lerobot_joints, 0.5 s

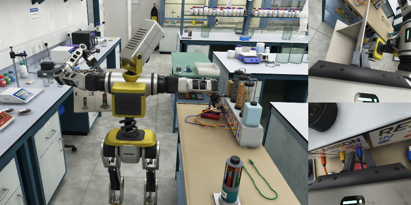R joints 71 62 -100 56 55 -57 -72, 482 -650 69, 14 -59 -80, -98 -1 -17, 29. L joints 76 58 -49 83 130 -109 151, 415 259 378, -25 -70 -67, -86 -15 48, 3. Torso joints 462. Base. Camera -1347 -176 886, 92 3 -38, 4 -100 2
{"right_j1.pos": 71.2, "right_j2.pos": 62.1, "right_j3.pos": -99.5, "right_j4.pos": 56.0, "right_j5.pos": 55.1, "right_j6.pos": -56.6, "right_j7.pos": -72.2, "right_grip.pos": 26, "left_j1.pos": 76.3, "left_j2.pos": 58.3, "left_j3.pos": -49.2, "left_j4.pos": 82.5, "left_j5.pos": 129.7, "left_j6.pos": -108.9, "left_j7.pos": 150.8, "left_grip.pos": 3, "t1.pos": 462.0, "forward.pos": 0.0, "left.pos": 0.0, "turn_left.pos": 0.0}

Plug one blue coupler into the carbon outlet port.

{"right_j1.pos": 77.2, "right_j2.pos": 69.6, "right_j3.pos": -103.1, "right_j4.pos": 79.1, "right_j5.pos": 52.2, "right_j6.pos": -73.1, "right_j7.pos": -59.1, "right_grip.pos": 29, "left_j1.pos": 76.3, "left_j2.pos": 58.3, "left_j3.pos": -49.2, "left_j4.pos": 82.3, "left_j5.pos": 129.8, "left_j6.pos": -109.0, "left_j7.pos": 150.9, "left_grip.pos": 0, "t1.pos": 462.4, "forward.pos": -0.1, "left.pos": 0.1, "turn_left.pos": 0.0}
